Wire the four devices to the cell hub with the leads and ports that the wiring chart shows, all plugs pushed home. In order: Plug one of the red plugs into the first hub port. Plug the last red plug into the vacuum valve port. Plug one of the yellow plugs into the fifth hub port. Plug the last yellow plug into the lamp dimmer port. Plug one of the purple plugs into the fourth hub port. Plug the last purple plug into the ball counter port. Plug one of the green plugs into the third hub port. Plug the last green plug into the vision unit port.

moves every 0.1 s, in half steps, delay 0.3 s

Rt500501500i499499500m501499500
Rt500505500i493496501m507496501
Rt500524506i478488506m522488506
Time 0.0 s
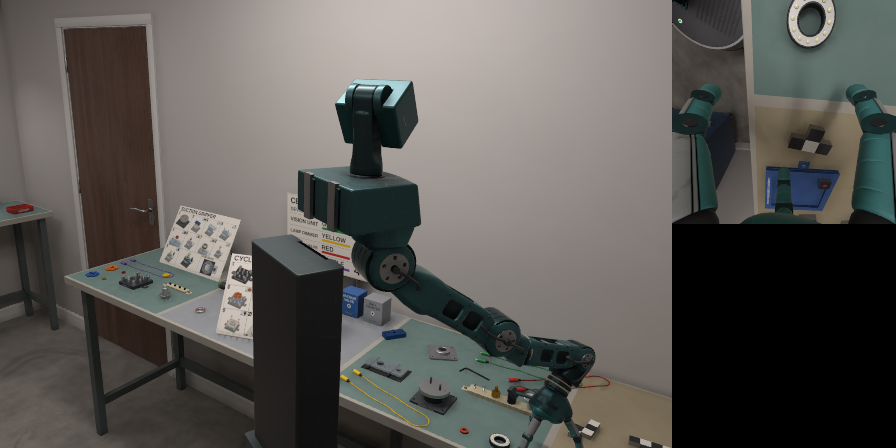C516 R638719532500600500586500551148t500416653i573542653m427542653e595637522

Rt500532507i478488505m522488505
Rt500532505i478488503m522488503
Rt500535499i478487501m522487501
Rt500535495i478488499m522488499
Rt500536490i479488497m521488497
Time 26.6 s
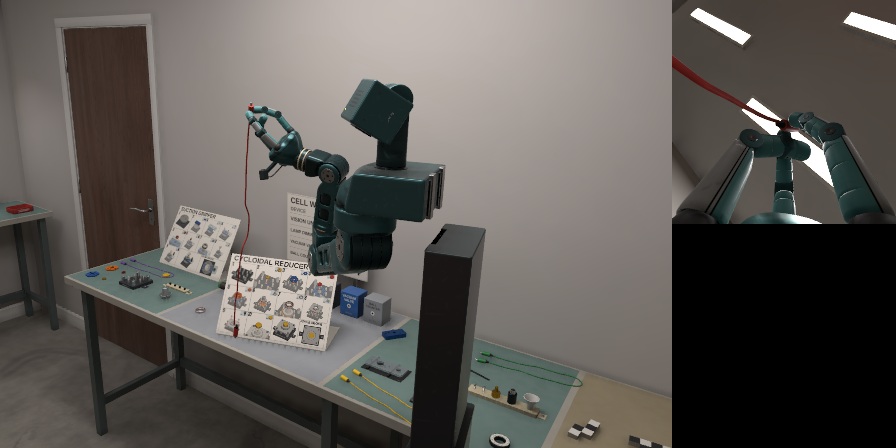C516 R447526585430430488560451436017t500522625i513508656m489506653e492623594

B506500531
B505500523
R504498501 B503500515
R503500503500502500500 B501500507
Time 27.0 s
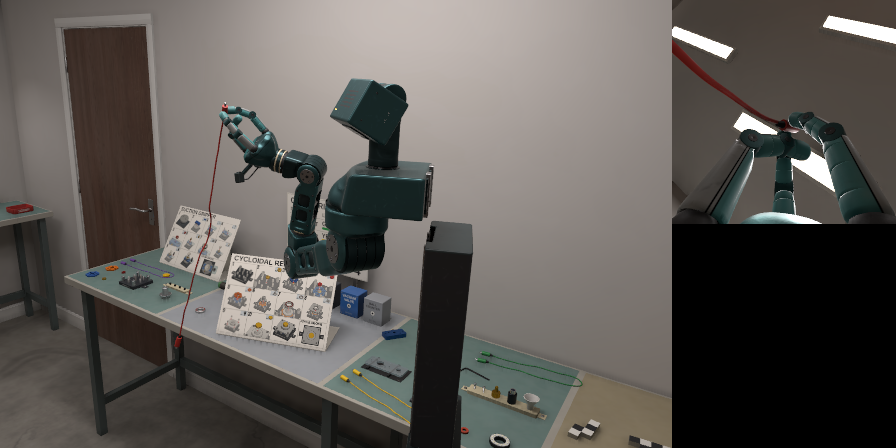C516 R435527574432430479568451445017t500522625i513508656m489506653e479623589

B503500499
B510500493
B520500488
B529500484
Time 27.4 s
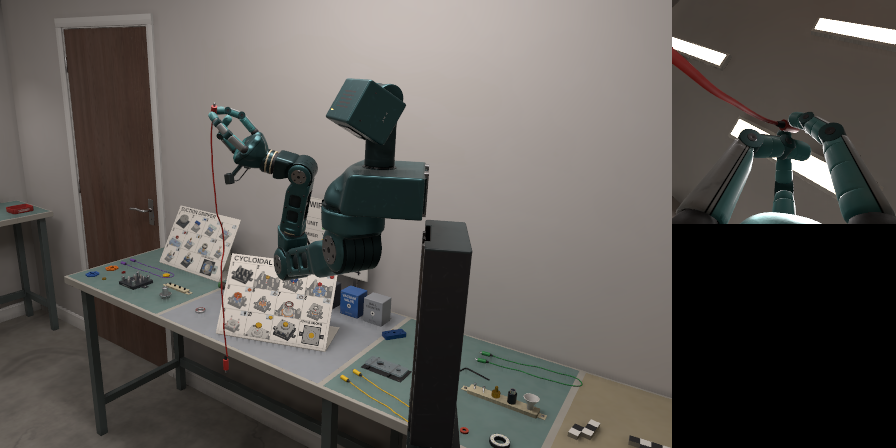C516 R432526570433430477569451447017t500522625i513508656m489506653e476623588

B537500480
B545499476
B553499471
R499500502 B559499468
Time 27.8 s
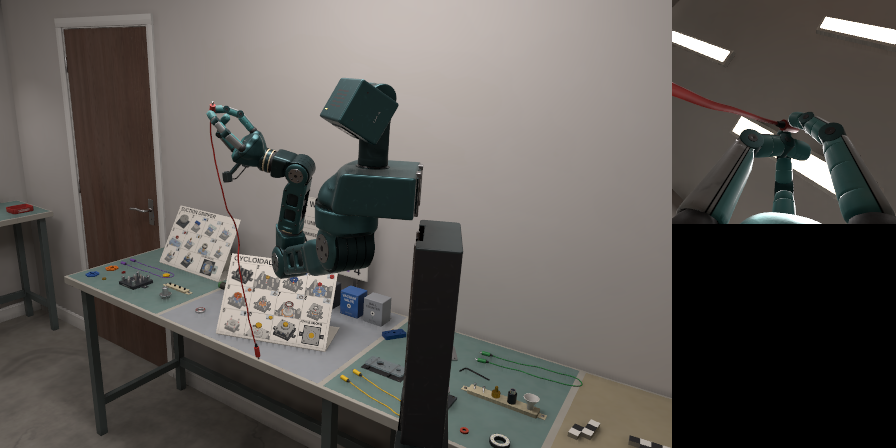C516 R427526576432430479567451444017t500522625i513508656m489506653e469623592

B563498464
B567498460
B570498460
R499500504 B572498460
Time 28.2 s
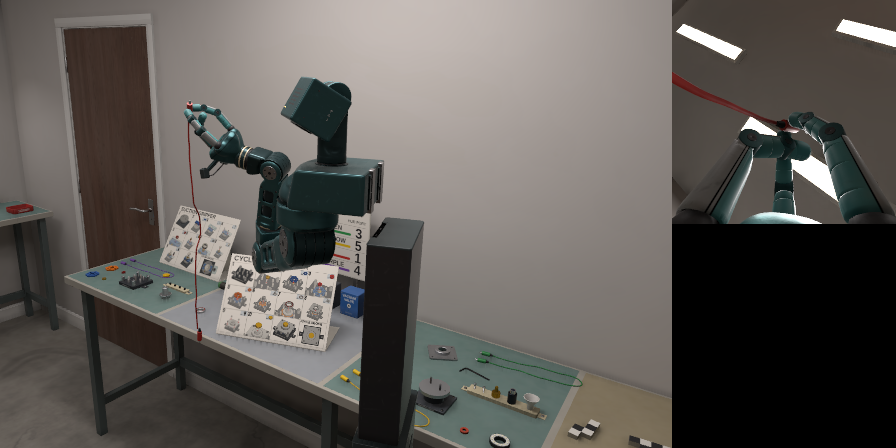C516 R407526592430430486561451437017t500522625i513508656m489506653e453623603

B571497458
B570497459
B568497462
B565498465
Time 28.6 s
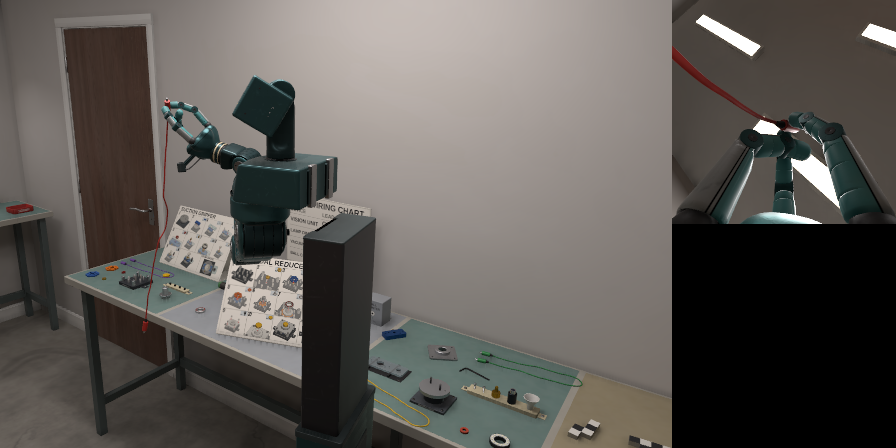C516 R390526611429430494554451432017t500522625i513508656m489506653e435623619

B559498467
B553498470
B546499473
B539499479
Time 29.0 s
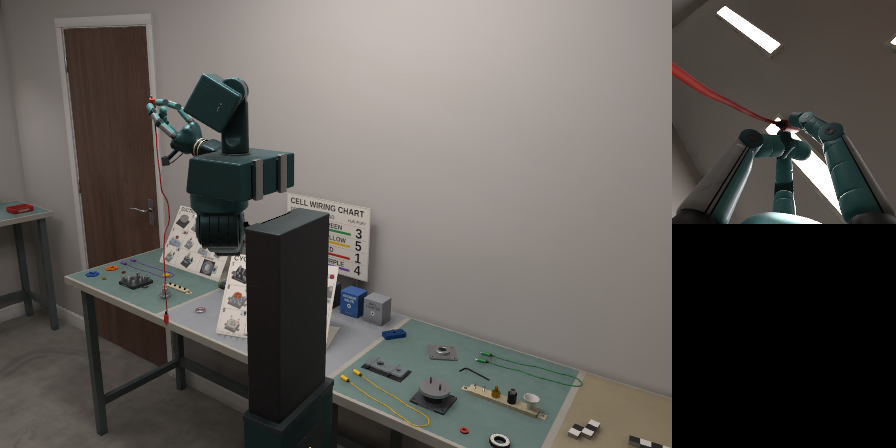C516 R374526633429430502546451426017t500522625i513508656m489506653e420623635

R506498496 B530499483
R504498495 B521499488
B512500494
hold
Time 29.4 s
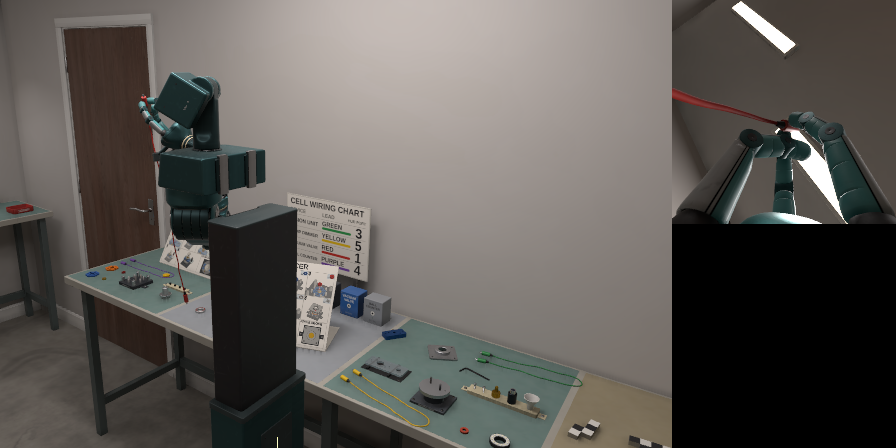C516 R364527649429430507540451423017t500522625i513508656m489506653e412623646

hold
B501500498
B503500497
B504500496
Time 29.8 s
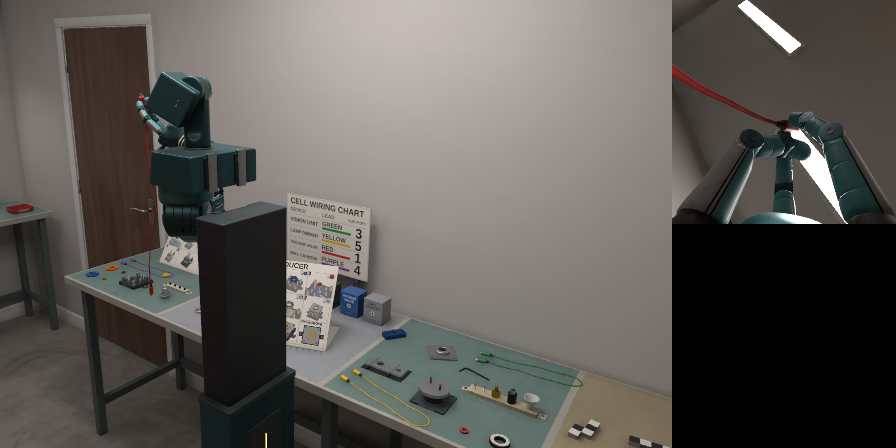C516 R362527652429430508539451422017t500522625i513508656m489506653e410623647

B505500496
B506500496
B507500496
B508500495
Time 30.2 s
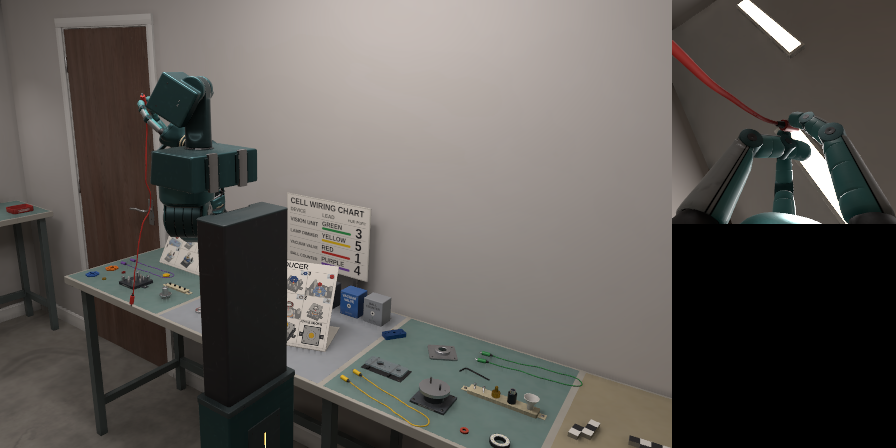C516 R362526653429430509539451422017t500522625i513508656m489506653e409623649

B509500495
B509500495
B509500495
B510500494
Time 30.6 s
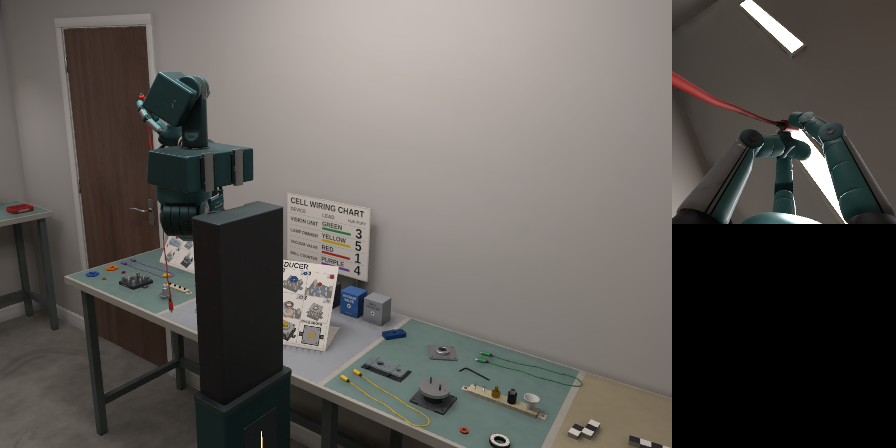C516 R361526655430430510538451421017t500522625i513508656m489506653e408623651

B511500494
B511500494
B511500494
B511500494
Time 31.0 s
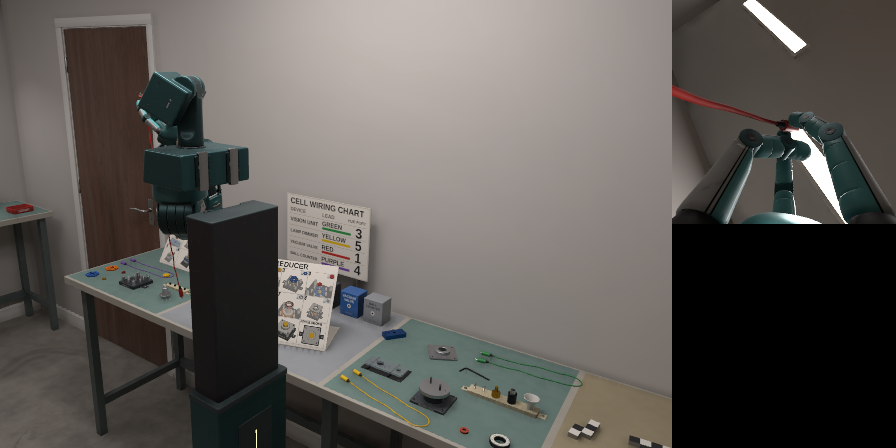C516 R359526659430430511536451421017t500522625i513508656m489506653e406623654

B511500494
B511500494
B510500494
B510500494
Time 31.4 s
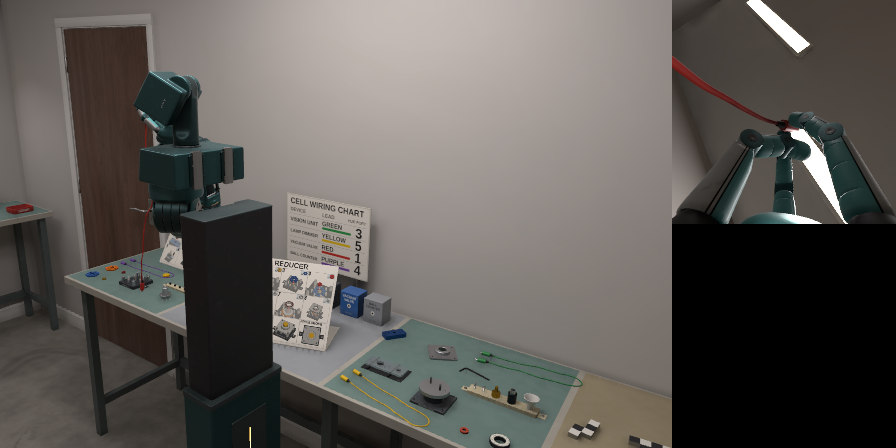C516 R357526663430430512535451420017t500522625i513508656m489506653e404623657

B510500494
B510500494
B508500495
B508500496
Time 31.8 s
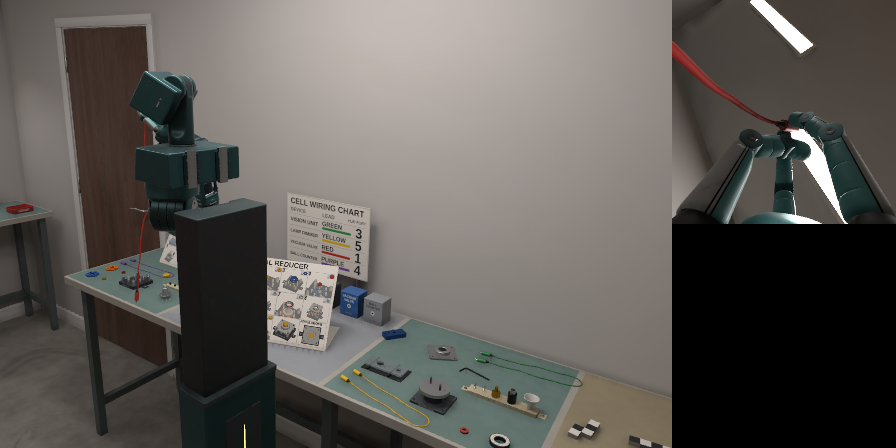C516 R356526667430430513534451419017t500522625i513508656m489506653e402623660

B507500496
B506500496
B505500497
B504500497
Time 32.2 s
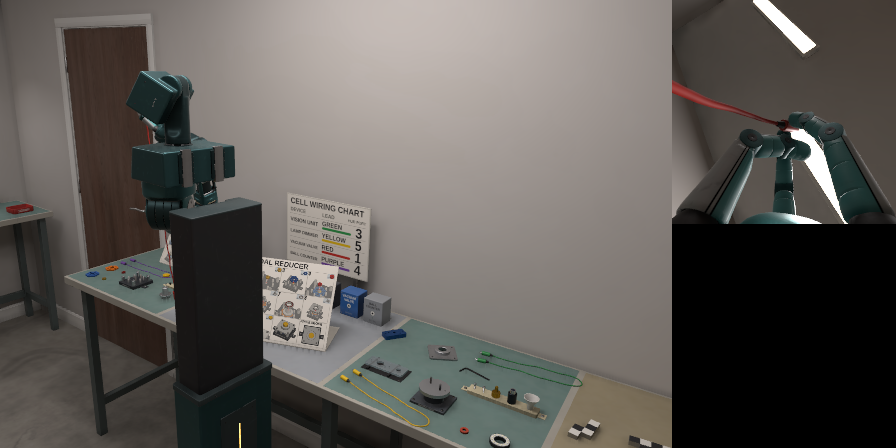C516 R354526670430430514532451419017t500522625i513508656m489506653e401623662

B503500498
B502500499
hold
hold
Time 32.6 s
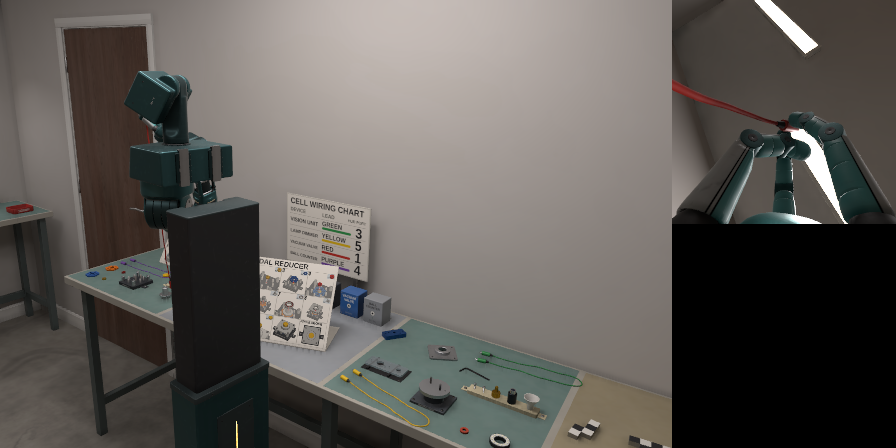C516 R353526672430430515532451419017t500522625i513508656m489506653e400623663

B501500500
hold
B501500499
B501500499
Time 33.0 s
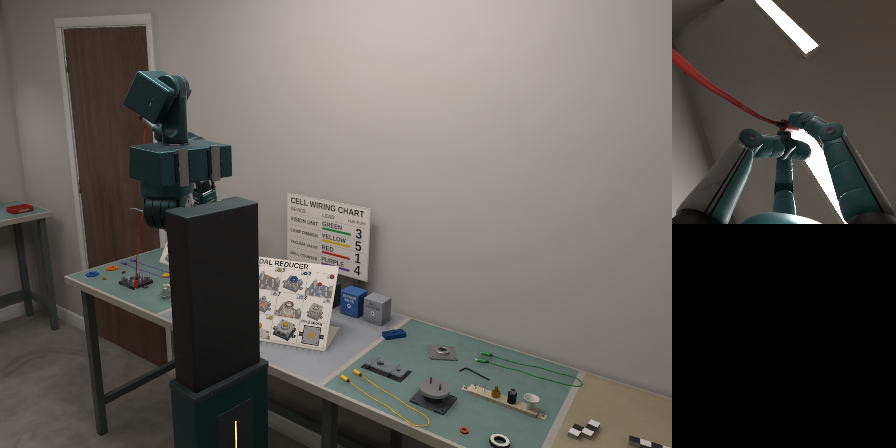C516 R353526672430430515532451419017t500522625i513508656m489506653e400623663

B502500498
B503500498
B503500498
B503500499
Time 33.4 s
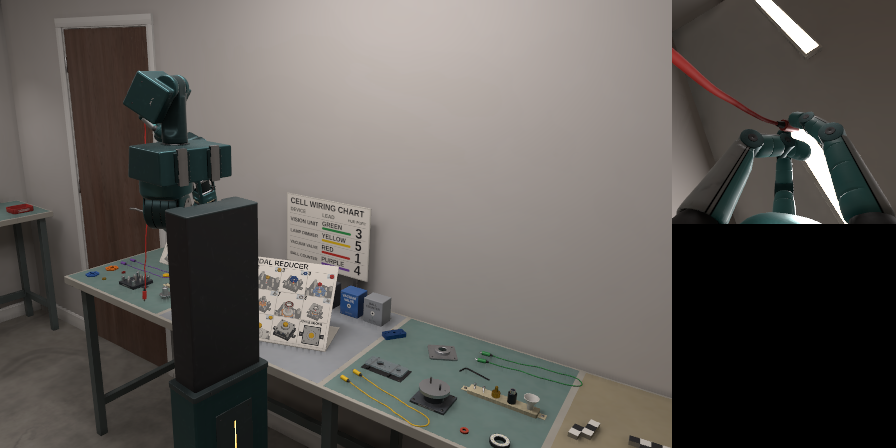C516 R353526673430430515531451419017t500522625i513508656m489506653e400623664

B503500498
B503500498
B504500498
B504500498
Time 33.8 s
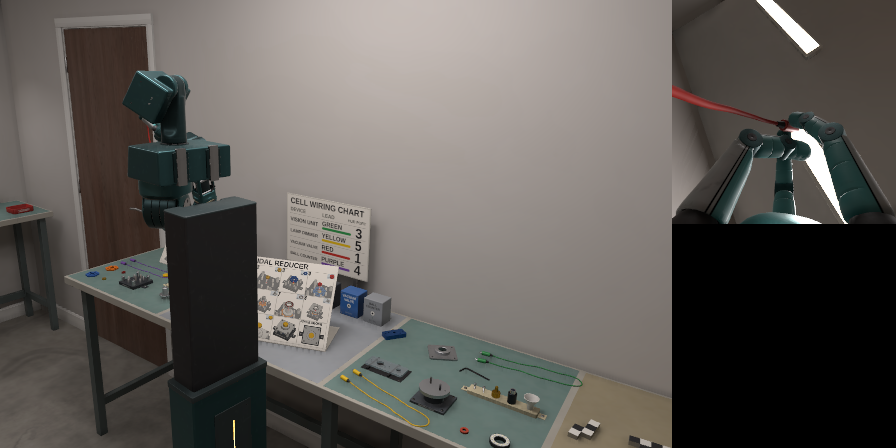C516 R353526674431430516531451418017t500522625i513508656m489506653e399623665

B505500497
B505500497
B505500497
B505500497
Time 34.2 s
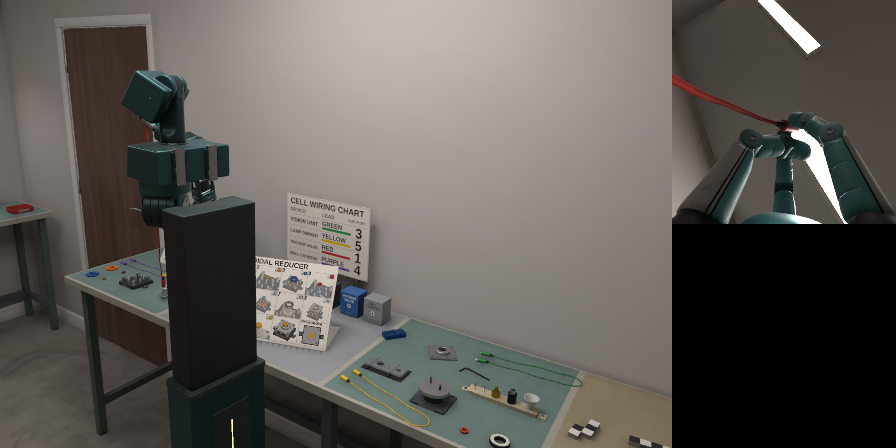C516 R352526675431430516530451418017t500522625i513508656m489506653e399623666

B505500497
B505500497
B505500497
B505500497
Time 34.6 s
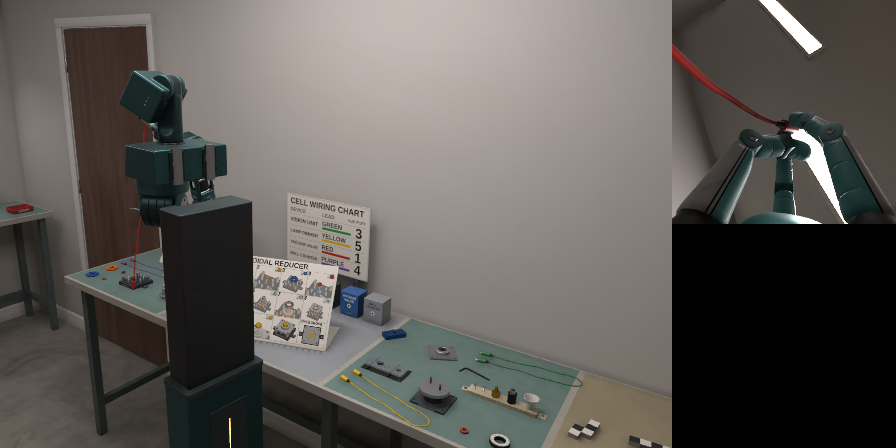C516 R351526677431430517530451418017t500522625i513508656m489506653e398623667

B506500497
B506500497
B506500497
B505500497
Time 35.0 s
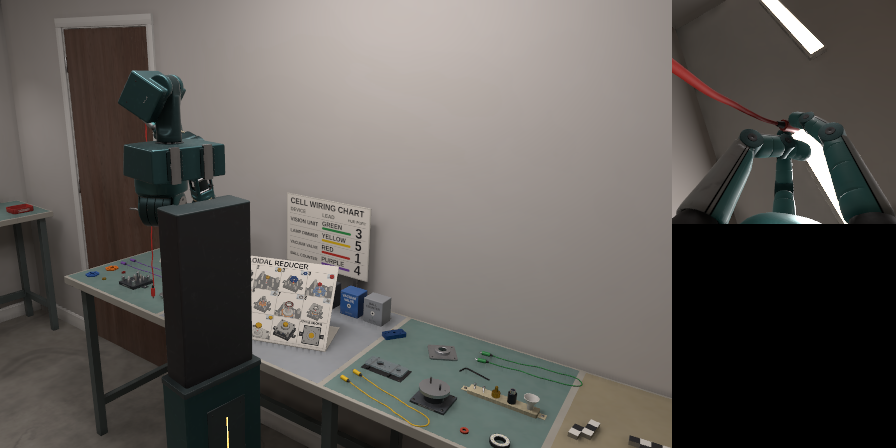C516 R351526679431430517529451418017t500522625i513508656m489506653e397623669

B505500496
B505500496
B506500497
B506500497
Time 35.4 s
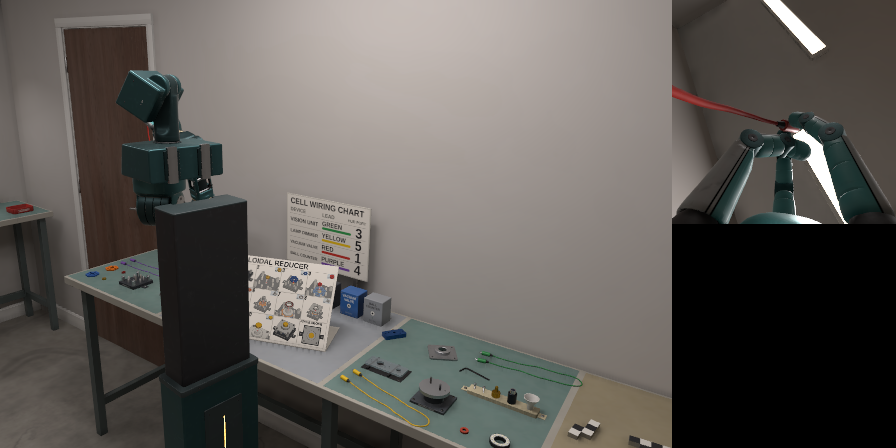C516 R350526681431430518528451417017t500522625i513508656m489506653e396623671

B505500497
B505500497
B505500498
B505500498
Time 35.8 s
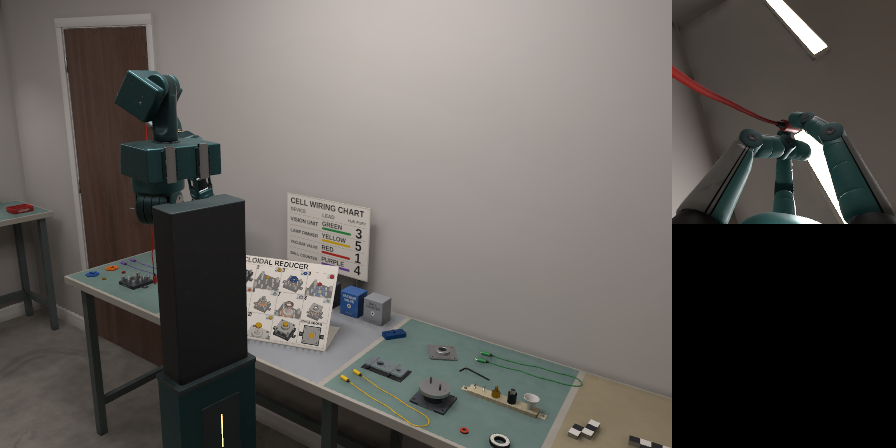C516 R349526683431430519527451417017t500522625i513508656m489506653e395623672

B504500497
B504500497
B504500498
B504500498
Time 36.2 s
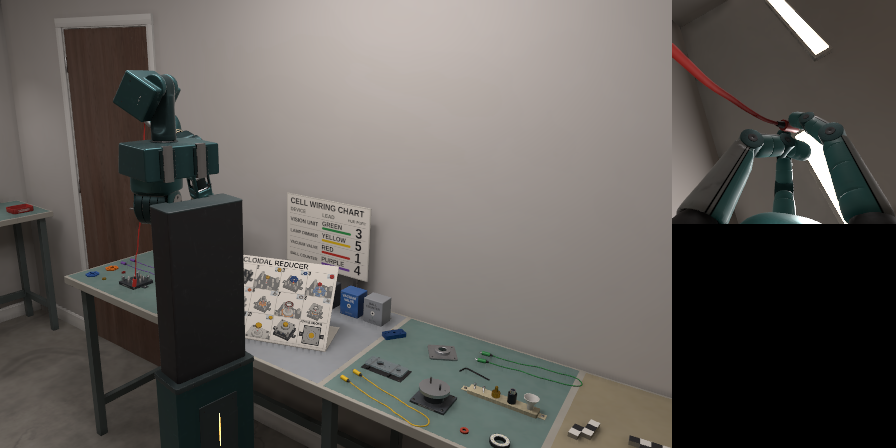C516 R348526685431430519527451417017t500522625i513508656m489506653e394623674

B503500498
B503500498
hold
B502500499
